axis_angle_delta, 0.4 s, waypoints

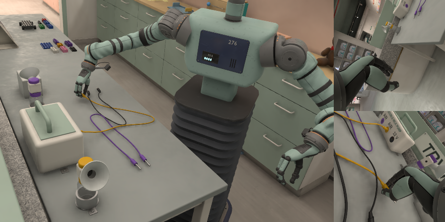R 202 -566 33, 0 -4 -100, 100 1 0, 7, tips 14 29 104, 14 50 105, 3 48 105. L 431 339 151, 33 8 -94, -67 72 -17, 26, tips 13 -20 104, 18 -58 105, 3 -59 105. Base. Camera 1175 250 708, -80 -32 -51, -43 90 11

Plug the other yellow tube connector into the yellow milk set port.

right position: 0.2 -0.1 1.9; gripper: 0.0; thumb: -0.2 0.7 -0.2; index: 0.3 -0.4 -0.1; middle: 0.0 -0.4 -0.2
left position: 0.0 0.0 0.0; rotation: -0.85 -0.53 0.01 0.1; gripper: 2.6; thumb: 0.0 0.1 0.0; index: 0.0 0.0 0.0; middle: 0.0 0.0 0.0
base: 0.0 0.0 0.0
